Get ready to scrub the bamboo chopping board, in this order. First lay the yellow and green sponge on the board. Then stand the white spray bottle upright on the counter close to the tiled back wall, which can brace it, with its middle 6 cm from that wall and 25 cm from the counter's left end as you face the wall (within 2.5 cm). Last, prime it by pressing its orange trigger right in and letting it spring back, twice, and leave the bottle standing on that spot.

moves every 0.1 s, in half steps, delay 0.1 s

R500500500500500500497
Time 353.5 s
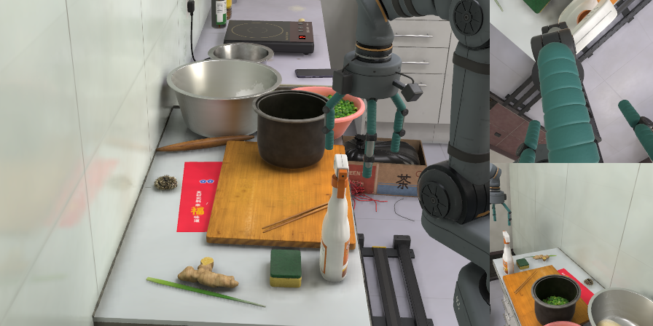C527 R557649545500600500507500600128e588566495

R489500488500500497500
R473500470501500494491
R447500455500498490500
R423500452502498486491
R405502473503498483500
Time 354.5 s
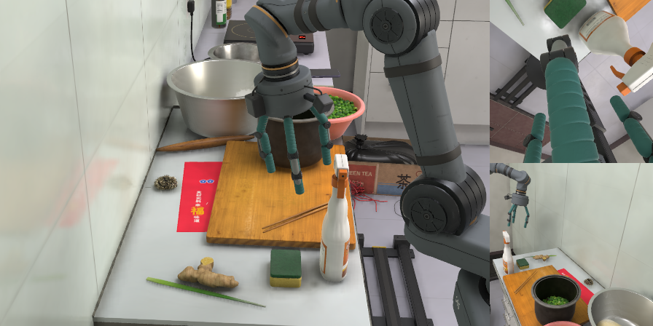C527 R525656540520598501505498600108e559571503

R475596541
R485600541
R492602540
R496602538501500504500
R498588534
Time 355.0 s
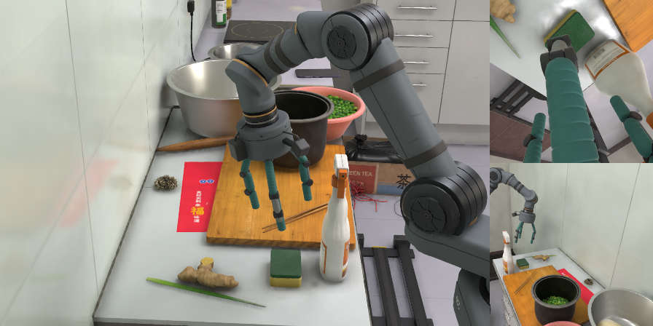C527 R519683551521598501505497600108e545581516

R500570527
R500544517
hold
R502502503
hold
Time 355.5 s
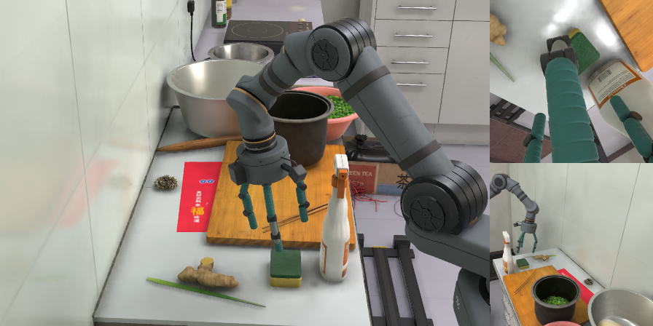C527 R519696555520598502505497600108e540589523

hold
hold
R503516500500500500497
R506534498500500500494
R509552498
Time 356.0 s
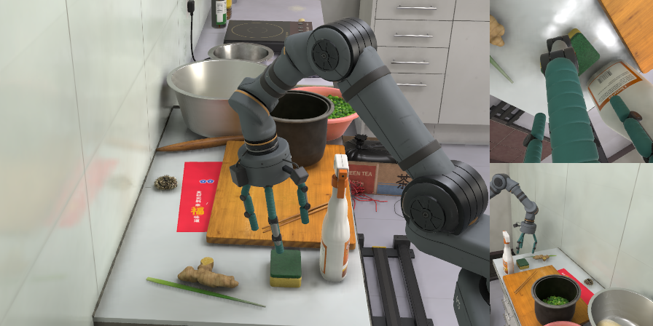C527 R520698555519598502505497600105e540589523

R509560498500500500495
R512566499
R512564499
R510552497
R506538498
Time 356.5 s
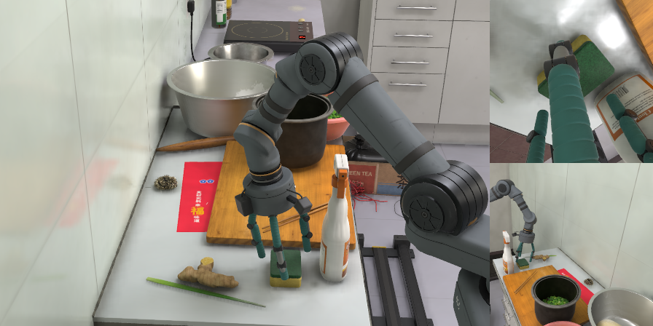C527 R523715555520598502505497600098e536597528

R504520499
hold
hold
R500500500501500502460
R500500500500500500460
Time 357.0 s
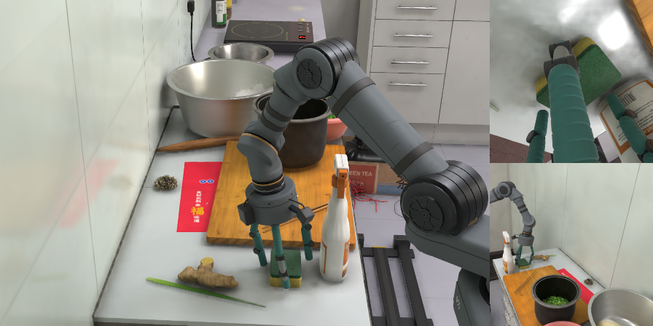C527 R523718555519598502505497600098e535599529

R500500500500500500460
R498500501500500500464
hold
hold
hold
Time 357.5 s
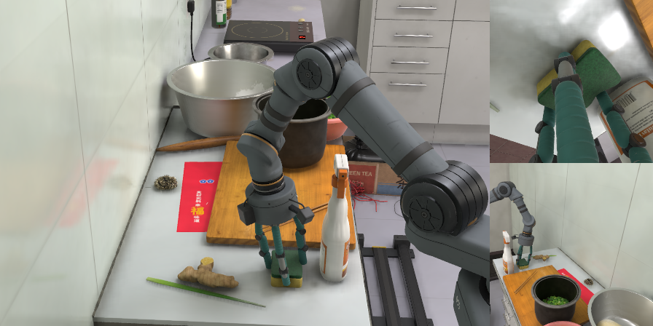C527 R523718555519598502505497600065e535599529

hold
hold
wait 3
R500500500
R500486500
R500468500
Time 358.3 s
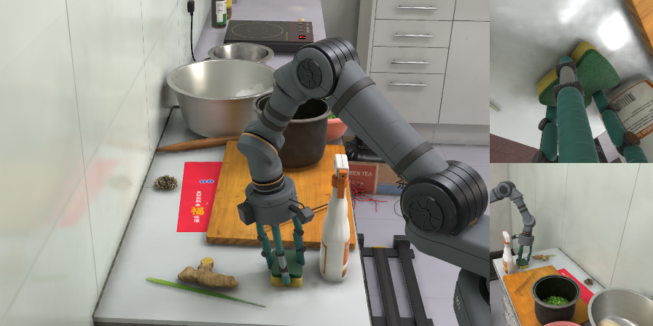C527 R523718555519598502505497600057e535599529

R500446500
R500434500
R500442500
R500458500
R500478503
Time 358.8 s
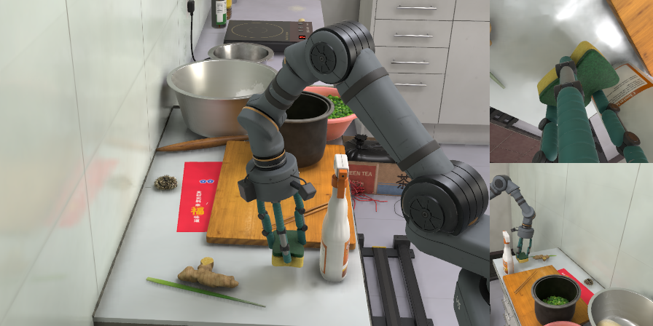C527 R523704555519598502505497600057e540591525

hold
hold
hold
hold
B500496502
B500490506
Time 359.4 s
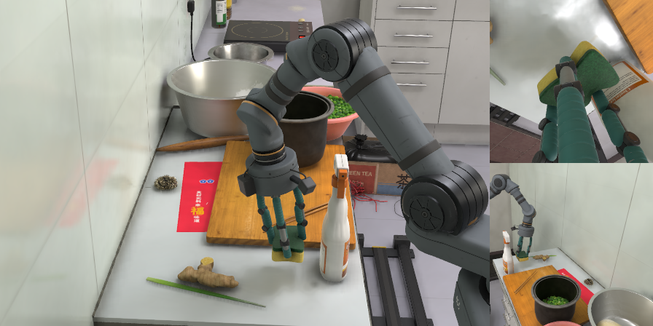C527 R523702555519598502505497600057e541590524

B500483510
B500476514
B500468518
B499462522
B498456525
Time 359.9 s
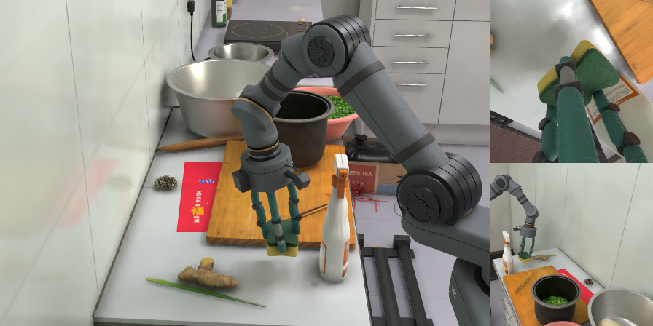C527 R520702561519598503501497600057e539590531

B498450528
R500500500 B497445531
B494441533
B492437535
B491433537
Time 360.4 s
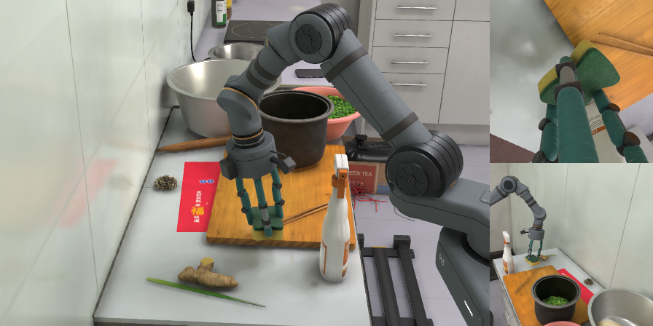C527 R512702576519598505490497599057e535590549

B488431539
B486430540
B484430540
B481431540
B480432540
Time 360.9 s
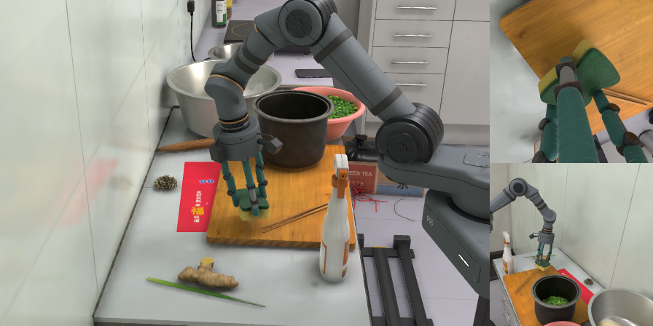C527 R505702597518598508476497597057e531590573

B479433539
B477437537
B476441535
B476445534
R500500498 B476449532
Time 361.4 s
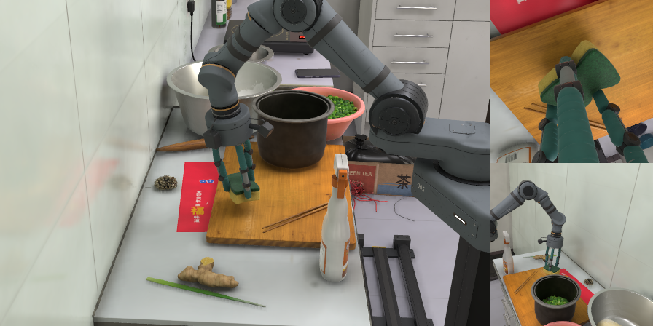C527 R500702616517598510462497592057e529590595

B478455529
B480460525
B482466521
B484473518
B487479515
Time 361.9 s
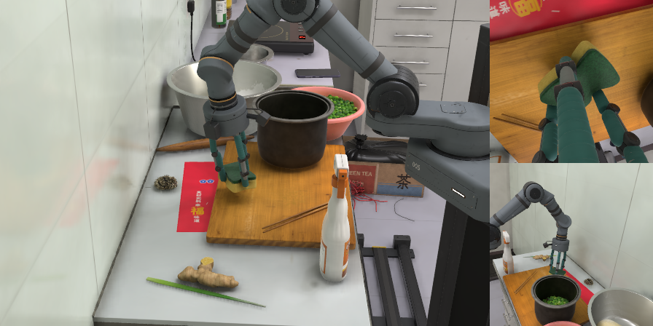C527 R498702628515598512453497588057e529590611

B490484511
B494490506
hold
hold
hold
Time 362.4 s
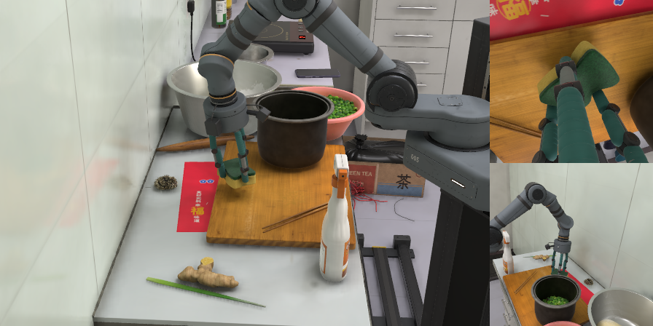C527 R497702632515598512450497586057e529590616

hold
hold
R514516499
R528530496
R528534496
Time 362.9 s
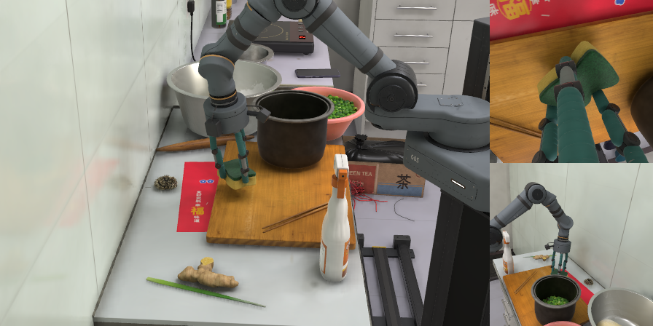C527 R498703632515598512450497586057e529590616

R518532497
R510532497
R504530498
R502518500
R500506500500500500531
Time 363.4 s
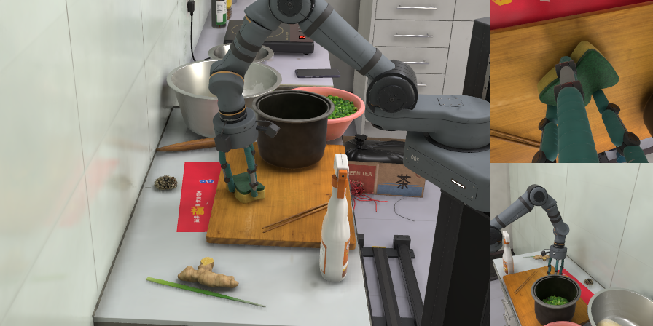C527 R503712631515598512450497586057e526593616

hold
R500504500
hold
hold
hold
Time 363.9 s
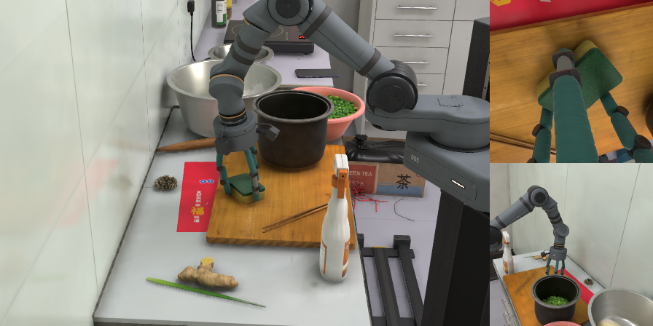C527 R503713631515598512450497586082e526593616

hold
hold
R500472500
R502446498
R509428489500506502500
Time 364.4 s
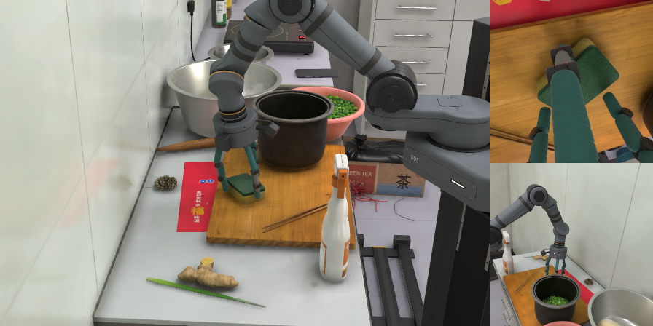C527 R503709631515598512450497586088e527592616

R519424481502514504500
R527432473504524506500
R530446466504532508500
R534454462504536508500
R538456460504534508500
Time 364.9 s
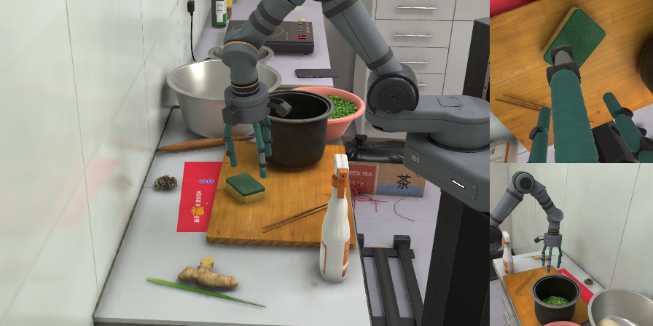C527 R509692624511599512468492594088e541579610

R538456460506534508500
R538454460506536508500
R538454460504536508500
R536456460504534508500
R538456462504534506500
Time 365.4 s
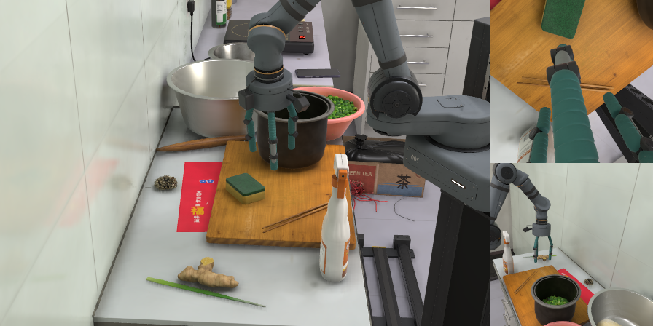C527 R519680613506599514501486599088e558570601

R538456460504534506497
R536456460506534508500
R536456460506534508500
R538456460506534508500
R538456460504536508500
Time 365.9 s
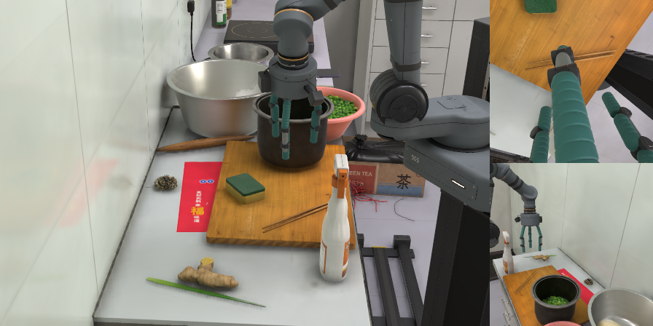C527 R529667603503598517534483592085e577566593

R538456460504536508500
R538454460506534508500
R540452456506534508500
R541450452506534508500
R539454450506534508500
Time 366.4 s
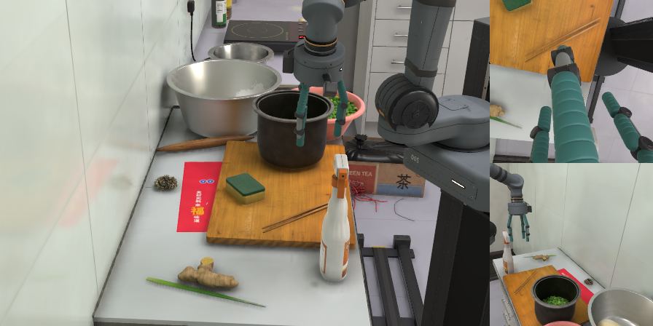C527 R540655591500598521564484575085e594567587

R535458450506534508500
R529464450504536508500
R525468451504536508500
R523474451506534508500
R519480451506534508500
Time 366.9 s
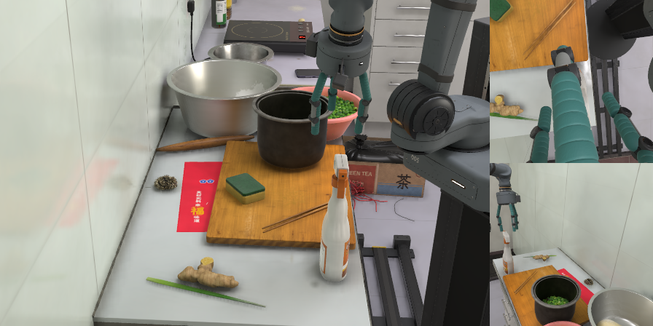C527 R549644578499597526586487550085e603567582

R515486453504534508500
R511490453504534508500
R507496454504534508500
R504500456507534510500
R500506456507534510500
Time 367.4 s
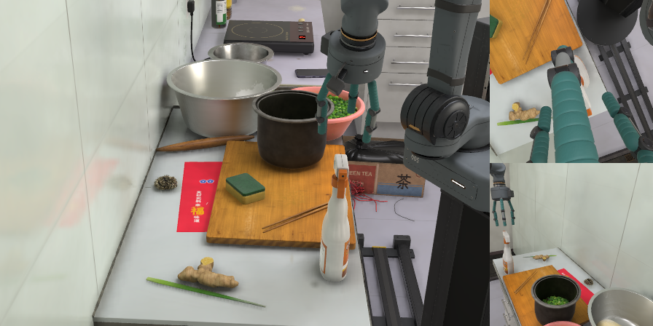C527 R552641565501595531598493519085e601566574

R496510456505532510500
R492514462502528508500
R492514468502522506500
R495508482500512504500
hold
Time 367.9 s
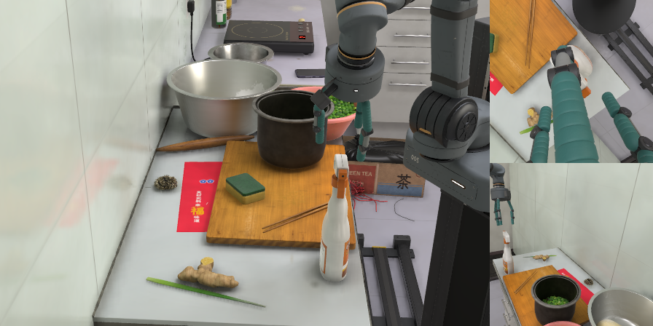C527 R551644555503594535600499493085e595566565

hold
hold
R502522506500498500500
R503546512500496500492
R503560520
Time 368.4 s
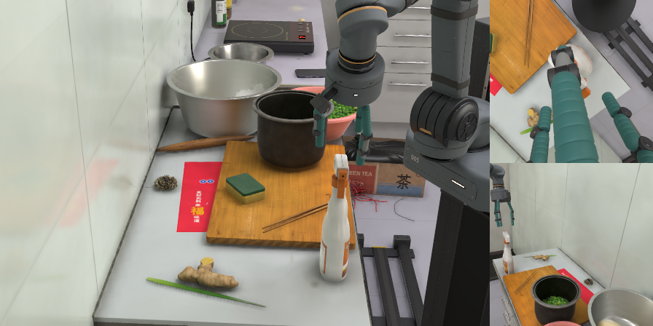C527 R551648556502594535600500493085e595566565

R503564522498498500486
R503558522
R501546516
R500526508
hold
